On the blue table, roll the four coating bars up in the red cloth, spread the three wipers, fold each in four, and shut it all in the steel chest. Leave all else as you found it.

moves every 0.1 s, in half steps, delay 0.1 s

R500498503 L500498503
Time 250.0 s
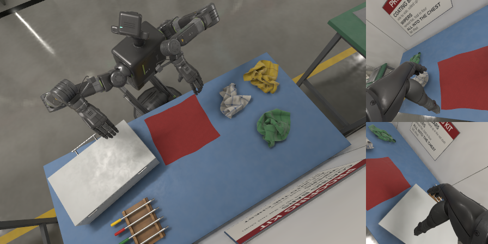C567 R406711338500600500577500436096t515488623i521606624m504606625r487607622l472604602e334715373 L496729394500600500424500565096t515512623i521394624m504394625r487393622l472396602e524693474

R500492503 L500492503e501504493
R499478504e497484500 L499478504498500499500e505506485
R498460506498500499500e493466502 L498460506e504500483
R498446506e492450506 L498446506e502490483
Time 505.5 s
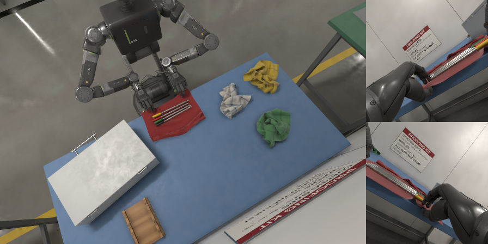C567 R437791394534571438533429438007t515534625i524556626m506556625r490541566l479539559e344755405 L484791419533571438467571562014t515467623i523438625m506438624r490459562l479461556e532751487

Ri500494500m500495500 Lt501496499i500501500
Ri500494499m500495500 Li500501500
Rm500495500 Lt501495500
Rt501510497i499496498m500497498 Lt500495500i500501500m500501500
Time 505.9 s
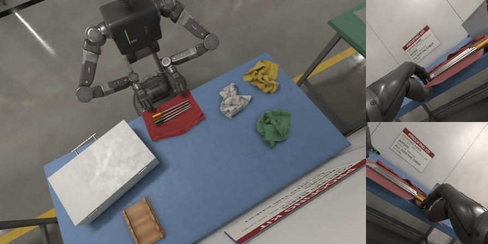C567 R437791394534571438533429438001t515533625i524548625m506549626r490541566l479539559e344754405 L484791419533571438467571562012t515467623i523439625m506440624r490459562l479461556e532751487

Rr500500498l500500499 Lt500495499i500501500
Ri499497499l500500498 Lt501494499i500502500m500502500
Rr500500498
Rt501509498i498496499m500498499r500500498l500500498 Li500502500m500502500
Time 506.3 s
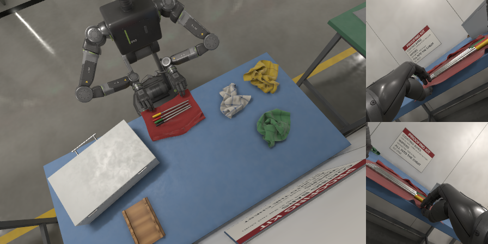C567 R437791394534571438533429438000t515536624i524548625m506549624r490541564l479539558e344754405 L484791419533571438467571563010t515466624i523440625m506441624r490459562l479461556e532751487

Rt501510498m500497499 Lt501493498i500502499
Rt501511497i498495498r500500498 Lm500502499
Rt501513496i498494498m499496498l501501499 Li500501500m500501500
Rt502514495i498493497m499495497 Lt501493498i500501500m500502500
Rt502515495m499494497r500501499l500501499 Lt501493498i500502500m500502500
Rt502516495i497493497l500500499 Lt500495499i500501500m500501500
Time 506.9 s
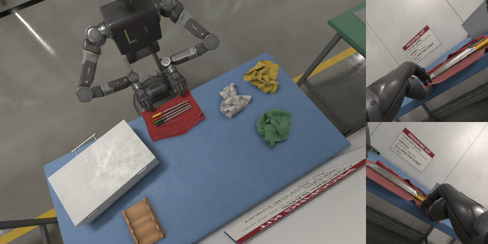C567 R437791395534571438533429438000t515537624i524547625m506549624r490541561l479540555e344754405 L483791420533571438467571563003t515462623i523444624m506445624r490459562l479461556e532751487

Rt502517494i497492497m499493497r500501498l500500499
Rt502518493m499493496l500500499
Rt502519493i497491496m499492496l500500499 Lt500495499i500501500
Rt503520492l500500499
Rt503521492i496493497m499491495r499500499 Lt501494499m500501500
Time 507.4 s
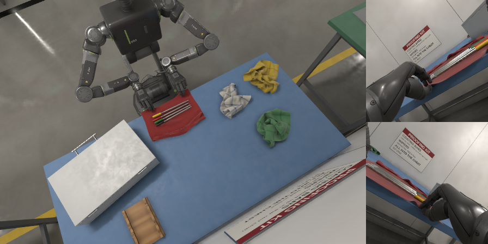C567 R437791395534571438533429438000t514537624i524544624m506548625r490542559l478540554e344754405 L483790420533571438467571563003t515462624i523444624m506445624r490459562l479461556e532751487

Rt503522491i496493497l500501499
Rt504523491m500490495r500500499 Li500501500
Ri496491496r500501499l501501499 Lt501494498m500501500
Ri496492496r500501499
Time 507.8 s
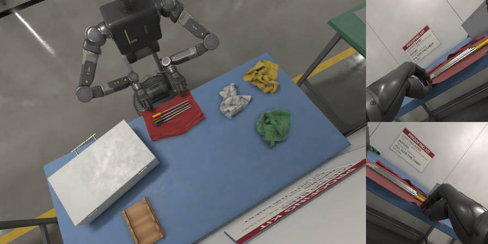C567 R437791395534571438533429438000t514540623i524544624m503546624r490542558l478541553e344754405 L483790420533571438467570563001t515462624i523445624m506446624r490459562l479461556e532751487

R501500498t503515494i497495497m503495497 Lt501494498
Rt502509497i498497499m503498499l500499500
Rt502505499i498499500m502499500r500499502l500499501
Rm500498499r500499503l500499502
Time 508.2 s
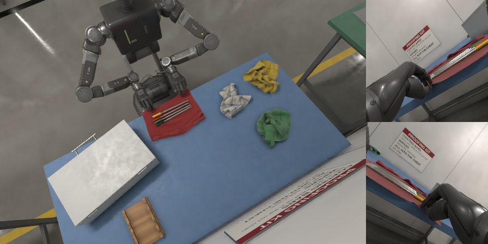C567 R436791395534571438533429438000t515540623i524546624m506548625r490543558l478541553e344755405 L483791420533571438467570563000t515461624i523446624m506446624r490459562l479461556e532751487

Rr500499503l501499503 L503498497
R501500498m500497498
Rr500499501
hold
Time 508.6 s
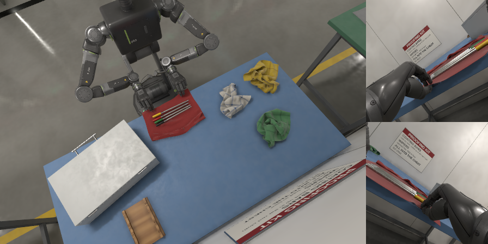C567 R437790395534571438533429438000t515540624i523547625m506548625r490541562l479540556e344754405 L483790420533571438467570563000t515461624i523446624m506446624r490459562l479461556e532751487

Rr500500501
hold
hold
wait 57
R503492497506500502500 L505490494506500502500
